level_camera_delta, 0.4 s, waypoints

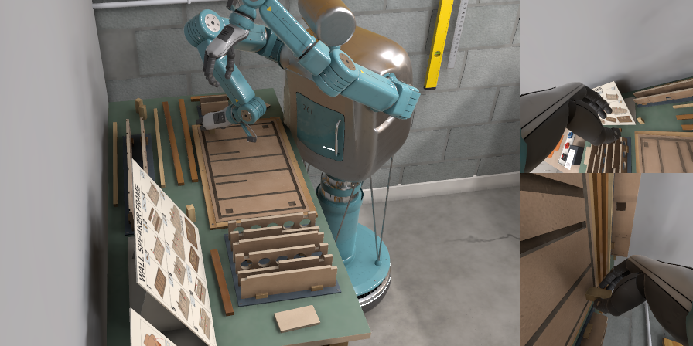R -152 1157 1764, -17 64 75, -98 -4 -19, 22, tips 15 28 125, 22 64 126, 4 66 126. L -95 793 1434, 0 100 0, 71 0 71, 32, tips 15 -23 125, 21 -70 125, 4 -70 125. Base. Camera 1197, 0 61 79, 100 -1 0

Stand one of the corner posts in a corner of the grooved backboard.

R500498500500500500507t500496500i499505500m500503500 L500500500500500500499i500500500m500500500 B500500500
